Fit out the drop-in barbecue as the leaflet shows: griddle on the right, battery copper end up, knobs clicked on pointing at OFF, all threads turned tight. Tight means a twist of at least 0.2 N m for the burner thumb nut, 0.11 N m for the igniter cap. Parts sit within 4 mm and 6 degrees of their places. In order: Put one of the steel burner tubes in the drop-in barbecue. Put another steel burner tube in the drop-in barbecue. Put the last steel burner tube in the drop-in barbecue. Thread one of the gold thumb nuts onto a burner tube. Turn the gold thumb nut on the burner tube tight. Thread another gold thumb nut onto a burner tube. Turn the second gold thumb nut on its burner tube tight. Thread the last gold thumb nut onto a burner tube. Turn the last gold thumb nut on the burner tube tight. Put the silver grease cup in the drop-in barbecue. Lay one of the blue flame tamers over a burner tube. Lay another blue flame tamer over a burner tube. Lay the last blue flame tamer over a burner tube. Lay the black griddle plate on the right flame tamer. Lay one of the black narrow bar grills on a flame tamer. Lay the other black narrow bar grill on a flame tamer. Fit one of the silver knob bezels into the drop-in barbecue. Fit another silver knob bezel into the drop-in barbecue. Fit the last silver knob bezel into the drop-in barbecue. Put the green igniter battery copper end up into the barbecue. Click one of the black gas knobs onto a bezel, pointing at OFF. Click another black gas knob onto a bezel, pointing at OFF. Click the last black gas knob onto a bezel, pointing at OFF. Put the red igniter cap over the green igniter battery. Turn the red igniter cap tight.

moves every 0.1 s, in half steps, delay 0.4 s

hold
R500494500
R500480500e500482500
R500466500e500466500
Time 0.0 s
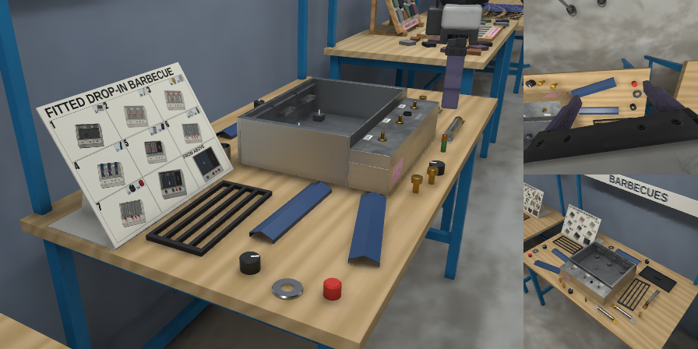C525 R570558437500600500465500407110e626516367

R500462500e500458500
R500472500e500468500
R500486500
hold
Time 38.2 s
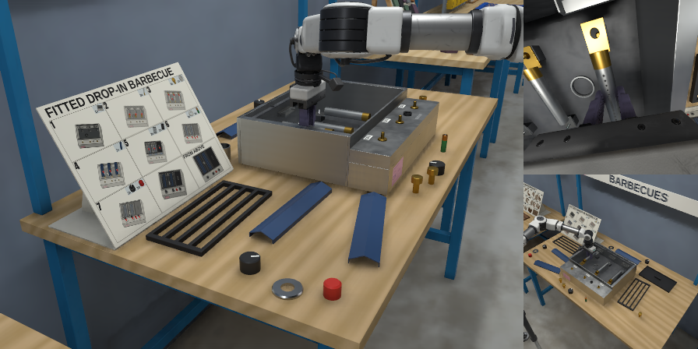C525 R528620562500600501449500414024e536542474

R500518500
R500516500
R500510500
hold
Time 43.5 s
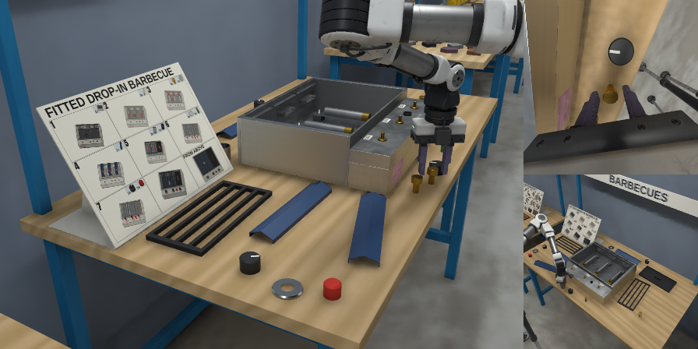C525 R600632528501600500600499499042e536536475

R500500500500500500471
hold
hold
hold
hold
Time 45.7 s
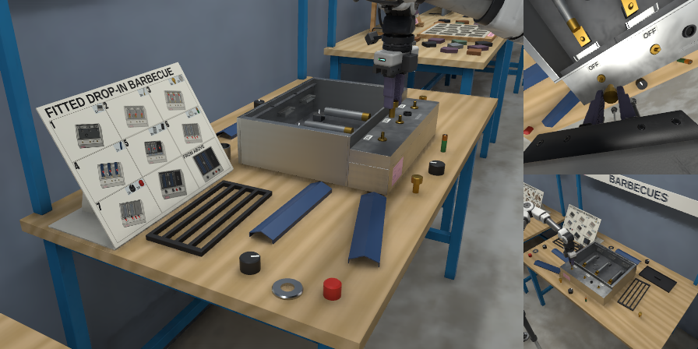C525 R570594543501600500559499581023e540512461

R397504551500404502500
R397504551498404502500
R397506551498406502500
R397508553500406502500
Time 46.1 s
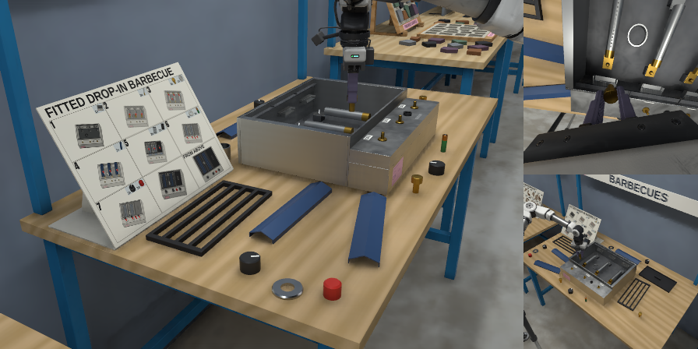C525 R548594553501600500494500600023e540513467

R399510551500408502500
R409518546500414502500
R423528540500428502500
R455548523500456502500
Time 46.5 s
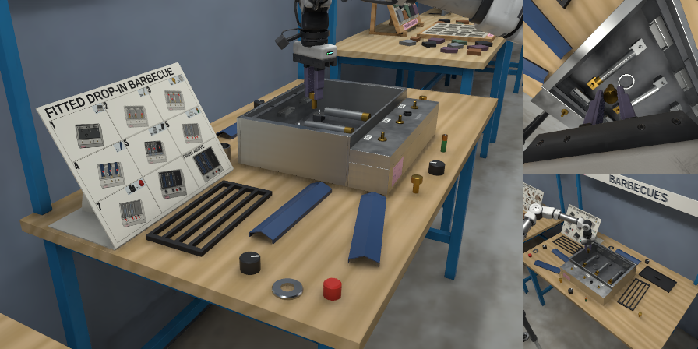C525 R527594564501600500432501573023e541516479

R482564508
R498566502
R502558500
R502536500
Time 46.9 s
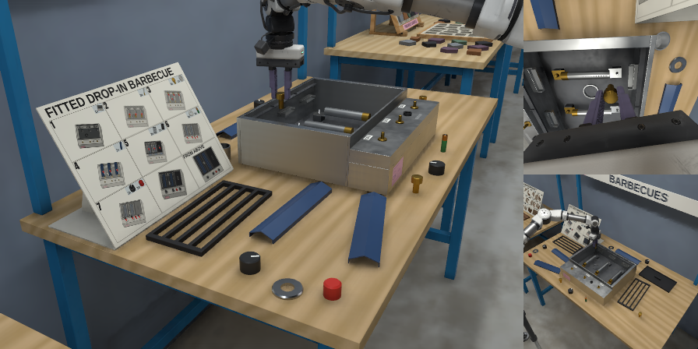C525 R509599573501600500403501524023e542524491

hold
hold
hold
hold
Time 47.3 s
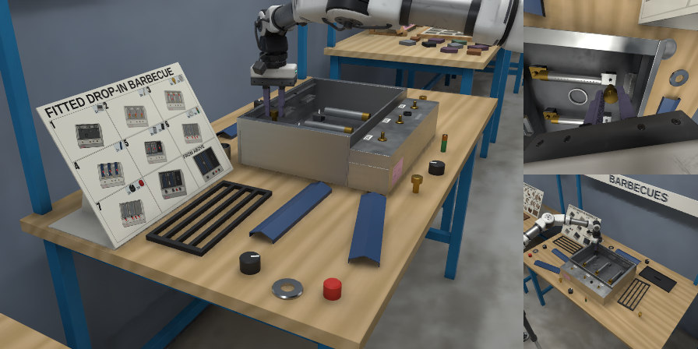C525 R508610574500600500402500521023e542530493

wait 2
R502516502
R504530504
R504534504
R502528504
R500526502
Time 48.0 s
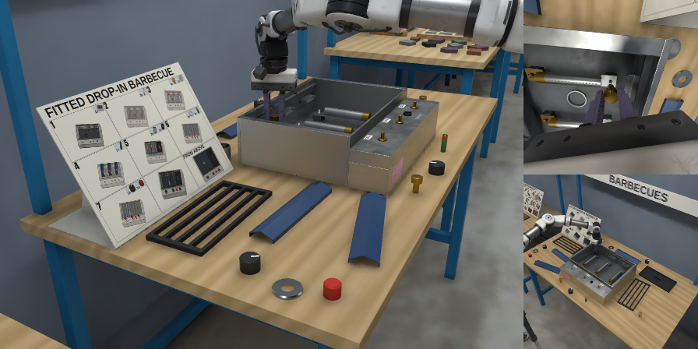C525 R508612574500600500402500521023e542531493

R500522500
R500514500
hold
hold
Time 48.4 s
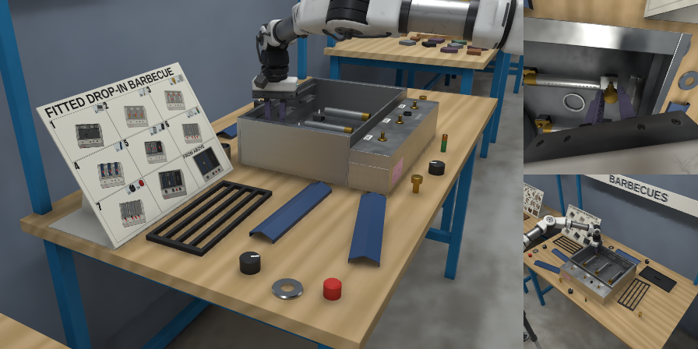C525 R508618574500600500402500521024e542534494

R502508502500544500500
R502508502500588500500
R502508500500608498500
R502508500500608498500
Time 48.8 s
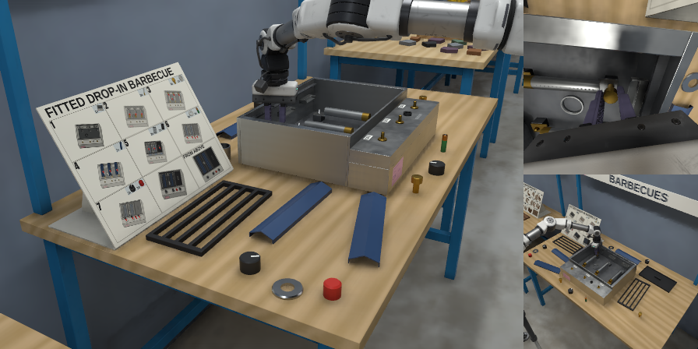C525 R508620574500600500402500521023e542535495

R502508500500610498500
R502508500500610498500
R502508500500610498500
R502508500500610498500
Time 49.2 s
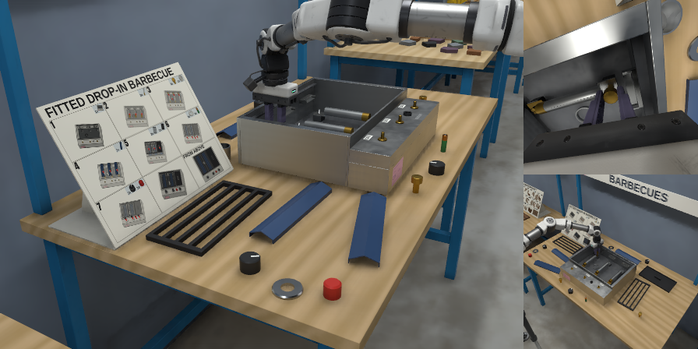C525 R508620574500600500431500572023e542537494

R502508500500610498500
R502508500500610498500
R502508500500610498500
R502508500500610498500
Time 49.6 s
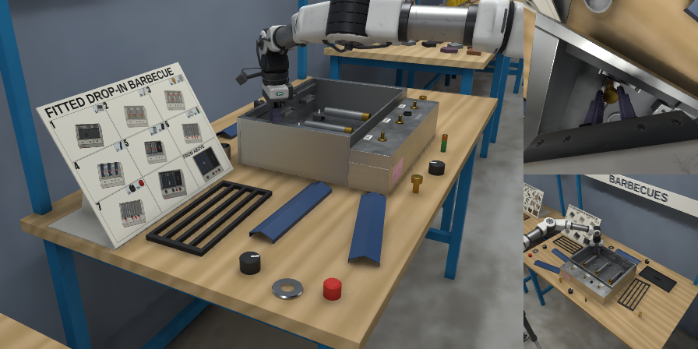C525 R508620574500600500502500600023e542539493

R502508498500608498500
R502508498500608500500
R502508498500610500500
R502508498498610498500
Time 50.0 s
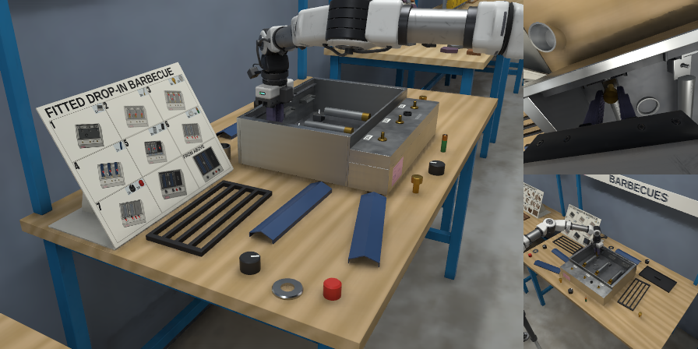C525 R508620574500600500573500569023e541541493

R502508498498610498500
R502508498500610500500
R500508498500610500500
R500508498500610498500
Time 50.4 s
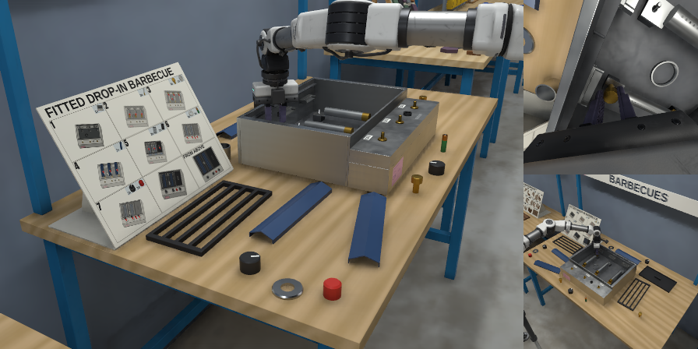C525 R508620575500600501600500497023e541542492

R500508498500610498500
R500508498500610500500
R500508498500608500500
R500508500500608500500
